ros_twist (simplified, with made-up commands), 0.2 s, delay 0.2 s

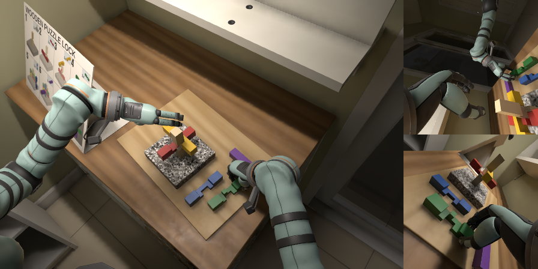R 548 27 770, 0 0 -100, 18 98 0, 21, tips 13 20 105, 18 53 106, 4 54 105. L 494 200 958, 60 -16 -78, -29 87 -40, 45, tips 13 -11 105, 17 -68 106, 3 -69 105. Base. Camera 270 -147 1507, 38 40 -84, 66 -75 -6

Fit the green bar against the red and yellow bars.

right_twist: {linear: {x: -0.001, y: 0.000, z: 0.003}, angular: {x: 0.00, y: 0.00, z: 0.00}}
right_gripper: {position: 0.004}
right_thumb: {thumb_x: 0.008, thumb_y: 0.065, thumb_z: -0.015}
right_index: {index_x: -0.002, index_y: -0.043, index_z: -0.009}
right_middle: {middle_x: 0.000, middle_y: -0.003, middle_z: -0.004}
left_twist: {linear: {x: -0.028, y: -0.046, z: 0.071}, angular: {x: 0.02, y: -0.55, z: -0.91}}
left_gripper: {position: 0.045}
left_thumb: {thumb_x: 0.000, thumb_y: 0.000, thumb_z: 0.000}
left_index: {index_x: 0.000, index_y: 0.000, index_z: 0.000}
left_middle: {middle_x: 0.000, middle_y: 0.000, middle_z: 0.000}
cmd_vel: {linear: {x: 0.000, y: 0.000}, angular: {z: 0.00}}
